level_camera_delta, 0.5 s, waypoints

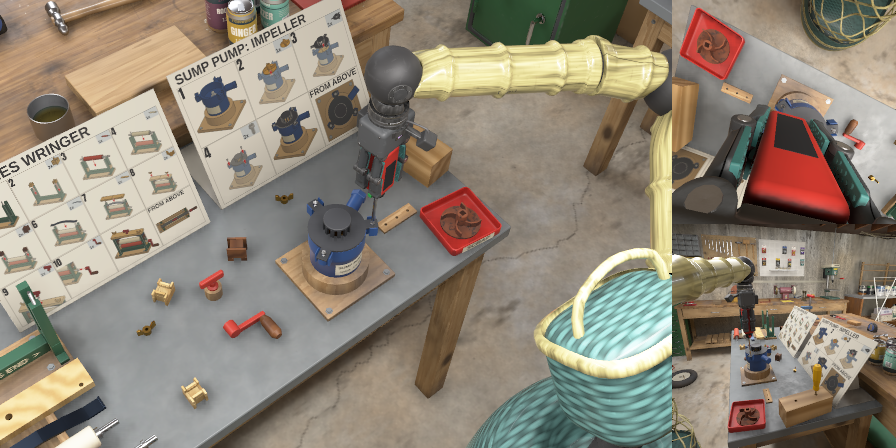R 107 1084 905, -2 100 0, -68 -1 -73, 42. Base. Camera 1371, 2 80 59, 100 -3 0

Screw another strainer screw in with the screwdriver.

R494476494499502499490 B500500500
